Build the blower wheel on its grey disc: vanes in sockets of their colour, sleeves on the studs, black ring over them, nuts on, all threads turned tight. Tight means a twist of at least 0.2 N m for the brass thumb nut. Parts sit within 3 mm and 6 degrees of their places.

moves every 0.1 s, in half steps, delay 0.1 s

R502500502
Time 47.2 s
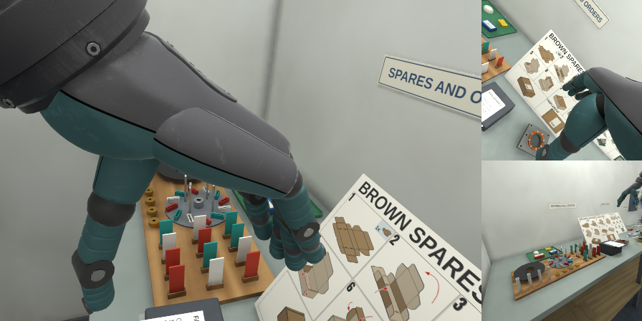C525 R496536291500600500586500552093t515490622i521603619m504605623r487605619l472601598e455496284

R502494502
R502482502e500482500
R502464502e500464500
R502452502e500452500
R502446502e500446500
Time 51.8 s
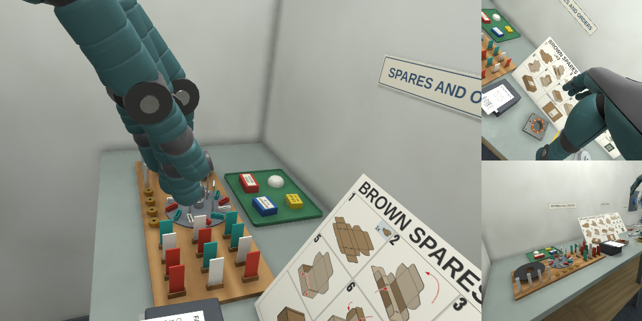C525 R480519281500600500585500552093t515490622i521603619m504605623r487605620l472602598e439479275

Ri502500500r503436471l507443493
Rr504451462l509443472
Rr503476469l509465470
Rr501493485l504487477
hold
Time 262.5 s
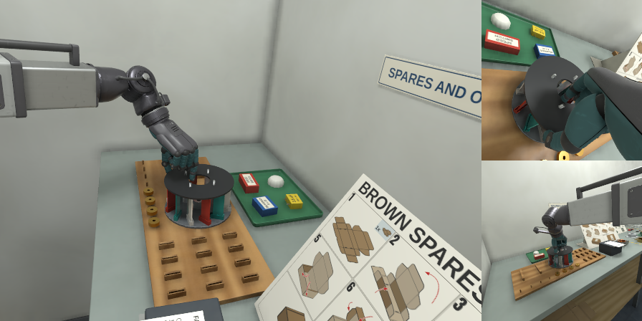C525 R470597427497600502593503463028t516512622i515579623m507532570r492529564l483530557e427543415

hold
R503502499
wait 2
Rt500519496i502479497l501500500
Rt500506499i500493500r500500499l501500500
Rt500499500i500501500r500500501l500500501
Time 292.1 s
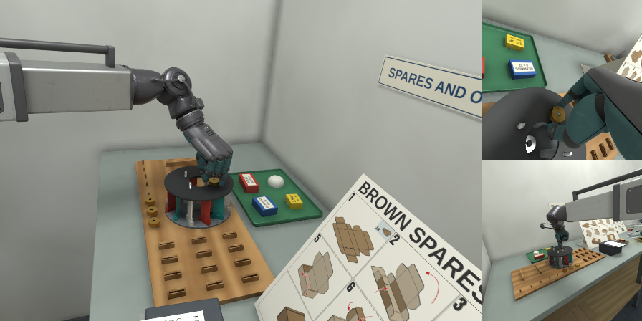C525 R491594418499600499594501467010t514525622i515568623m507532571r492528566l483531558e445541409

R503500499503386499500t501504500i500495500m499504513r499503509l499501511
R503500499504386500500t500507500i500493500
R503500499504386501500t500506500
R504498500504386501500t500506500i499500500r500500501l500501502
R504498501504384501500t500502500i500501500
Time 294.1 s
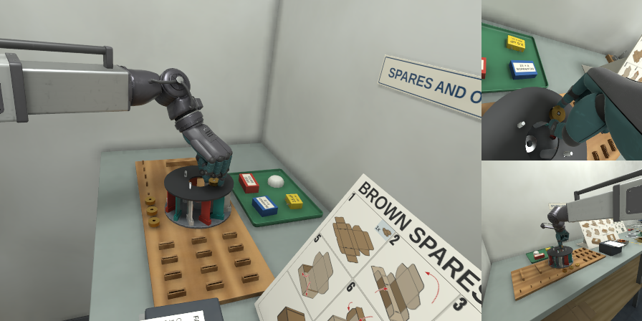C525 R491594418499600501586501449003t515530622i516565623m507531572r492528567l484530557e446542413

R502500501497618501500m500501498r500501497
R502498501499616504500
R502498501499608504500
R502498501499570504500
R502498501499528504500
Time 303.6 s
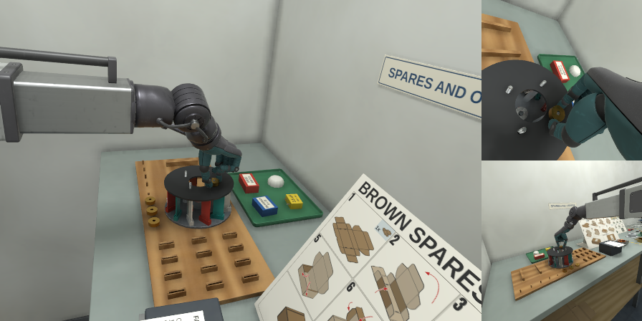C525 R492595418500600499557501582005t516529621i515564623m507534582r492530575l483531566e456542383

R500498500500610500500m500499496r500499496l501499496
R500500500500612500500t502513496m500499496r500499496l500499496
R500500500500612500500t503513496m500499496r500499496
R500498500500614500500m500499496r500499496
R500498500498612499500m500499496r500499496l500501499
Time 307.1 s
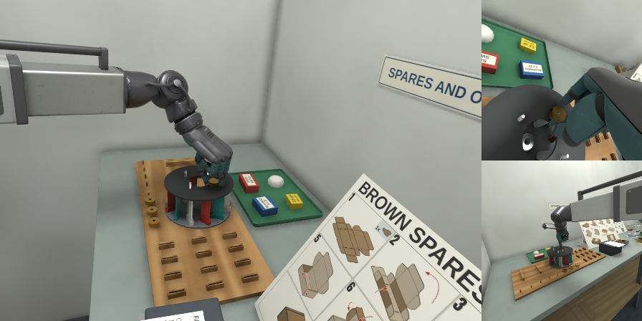C525 R491595418499600501593501462004t515529622i516564623m507532575r492528567l483531558e445542409

R503498499497612501500t504513496i501490498m500500497r500500497
R500500500497614501500
R500500500499614502500
R500498500499604504500t506512496i500492498m500501499r500501498l501500500
R500498500499568504500t506513496i500490498
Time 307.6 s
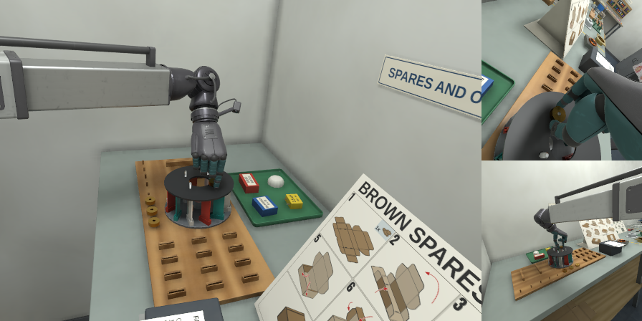C525 R491595418500600500528500404003t513530622i517564623m507532571r492528565l483531557e463542428

Rt507514495
Rr500500498
Rt507513496
Rt505510497i501491498r500500499
Rt501503499i500497499
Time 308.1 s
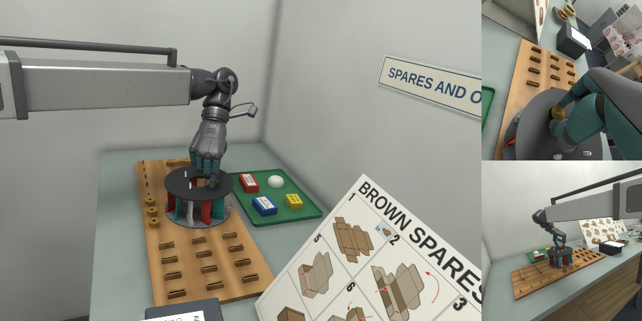C525 R491595418499600500489500401004t514530622i515565623m507533570r492529564l483531556e471542431

Rt499500500i500501500r500500501
Rt500499500
hold
R503500499t501499500i500501500r500500499
Rt501497500i500503500
Rt501494500i500506500m500500504r500500503l500500502
Rt501496500i500504500m500501505r499501506l499500508
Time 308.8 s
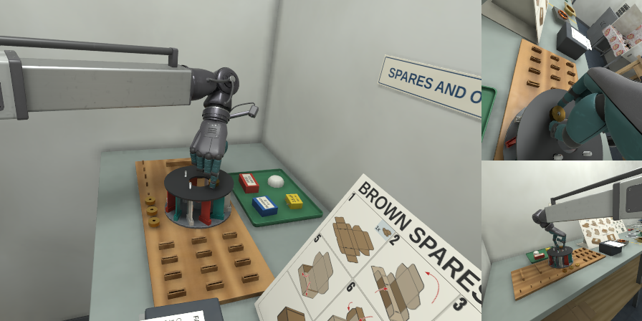C525 R491595418499600500489500401008t513528622i515568623m507533570r492529565l483531557e471542431

Rm499502511l499500507
Rm499502507l499501509
Rr500501503
Rm500501503r500501503l500502505
Rm500501503r500501503l501501503
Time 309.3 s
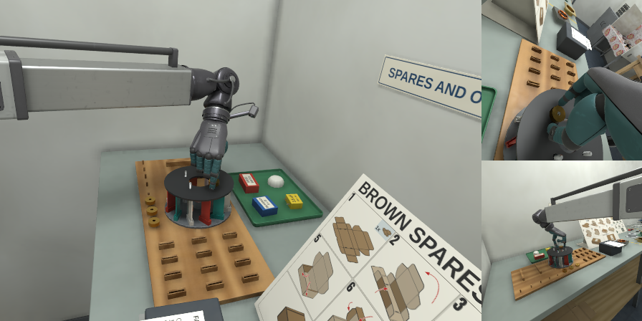C525 R491595418499600500489500401015t514523622i515572623m506534580r492530573l482531566e471542431

Rm500501503r500501503l501501502
R501496498m500501503r500501503l500501502
R498484499500498500500m500501503l500501502
R491472501500494500500
R464474503500482500500m500501502
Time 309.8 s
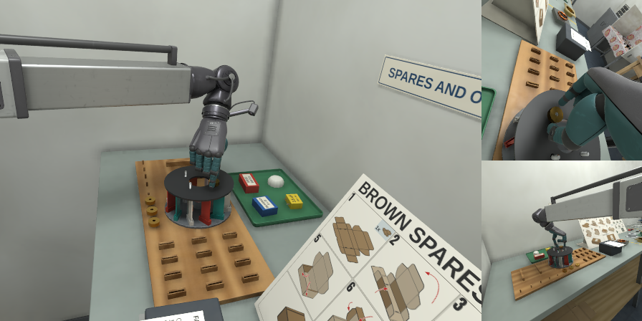C525 R491592418499600500490500400016t514523622i515572623m507536585r492532578l482532570e471541431

R435486507500472500500
R419496509500466500500
R417502508500464500500
R420506507499464502500
R422510508499464502500
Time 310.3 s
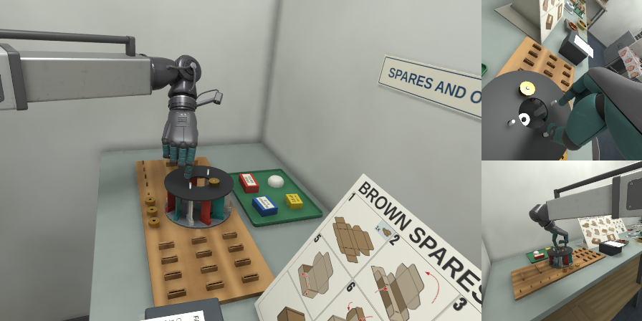C525 R473590420500600500517500401016t514523622i515572623m507537586r492532578l482533570e450538430

R426516507502464501500
R429524506502464501500
R438540505500464500500
R448554505500466500500
R469558503500470500500
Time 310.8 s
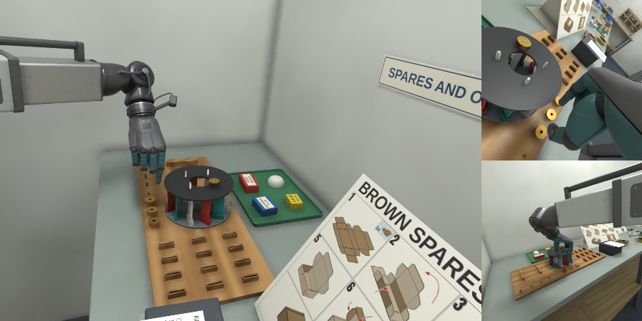C525 R454597422500600499548500412016t514523622i515572623m507537586r492532578l482533570e424543426

R489556500499476502500
R500548500501482503500
R502534501502488501500
R503518499
hold
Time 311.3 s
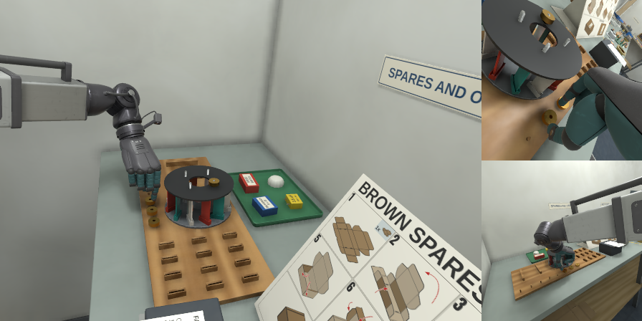C525 R451609422499600499563500422016t514523622i515572623m507537586r492532578l482533570e416554423

hold
hold
R502510501
R504520501
R504524501
R503522499
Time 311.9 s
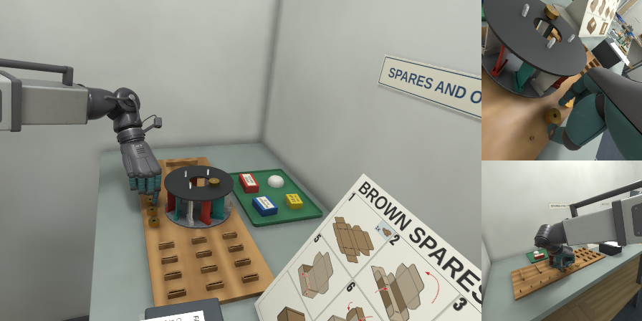C525 R451611422499600500563500422016t514523622i515572623m507537586r492532578l482533570e416556423

hold
hold
hold
Rt501503500i500499500
Rt501505500i500498500
hold
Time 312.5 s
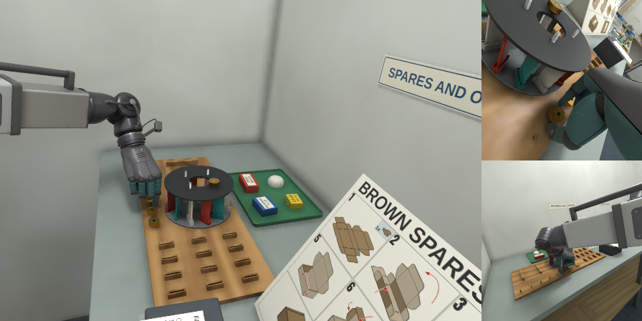C525 R452614422499600500563500422015t515525622i515572623m507537586r492532578l482533570e416558423

Rt500504500i500498500
Rt500503500i500497500
Rt500503500
Rt500499500i500497500
Ri500497500
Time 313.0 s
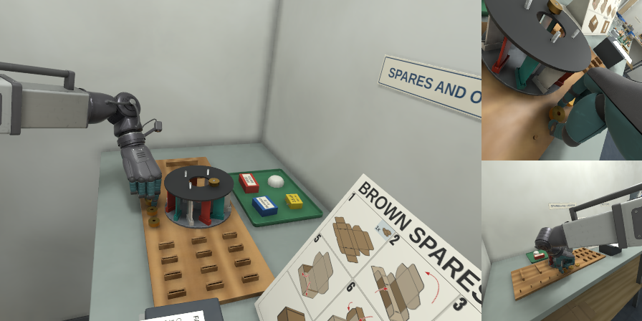C525 R452614422499600500563500422008t515529622i515568623m507537586r492532578l482533570e416558423

Ri500497500
Ri500498500
Rt500505499i500496499m500499500r500499499l501500500
Rt501510498i501492499m500498496r500499496l501499497
Rt501511497i501490498l502499496
Rm500498496r500499496
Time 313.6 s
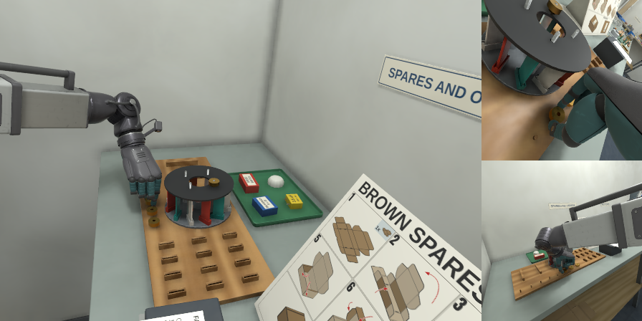C525 R452614422499600500563500422007t515528622i515566623m507536586r492531578l482532570e416558423

Rt501510497i502489498m500498496r500499496l502499496
Rm500498496r500499496l501499496
Rm500499496r500499496l501499496
Rm500499496r500499496l501499496
Ri501490498m500499496r500499496l501500497
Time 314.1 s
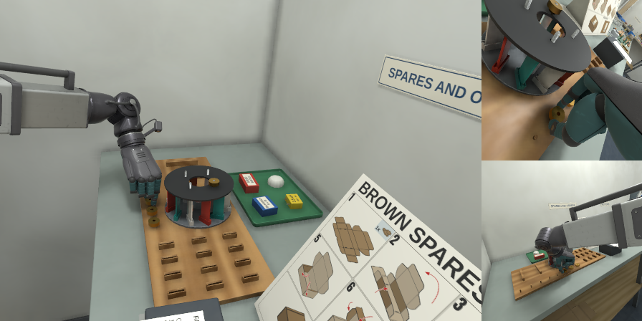C525 R452614422499600500563500422004t515529622i516565623m507533579r492530571l483530563e416558423

R503490499500498500500m500499496r500499496l501500497
R503470499500492500500m500499496r500499496
R503450499500482500500
R501438498500472500500m500500497r499500497l500501499
R504434500500464500500
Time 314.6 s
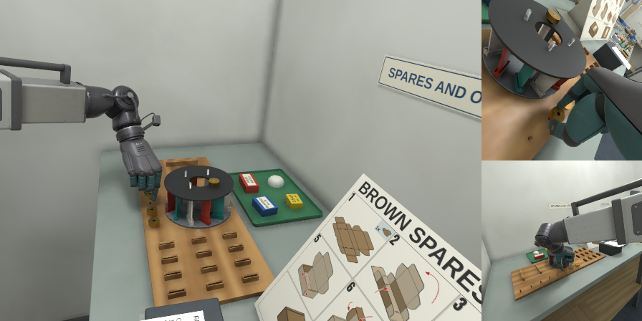C525 R452609422499600499567500426004t515529622i516565623m507532573r493528567l484530558e415553421

R509436499500462500500
R521442502500462500500m500501498r500501497
R533452504500462500500
R547462506500462500500
R555474507500462500500
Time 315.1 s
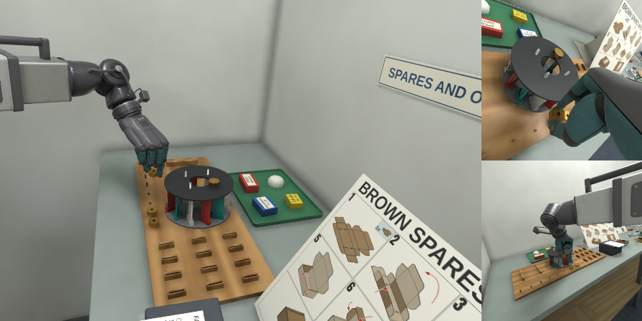C525 R455593423499600499588500453004t515529622i516565623m507533570r492529564l483531557e414540414

R559484508502462501500
R563492510503464499500
R556498509501470498500
R545502507501478498500
R528502505501486498500
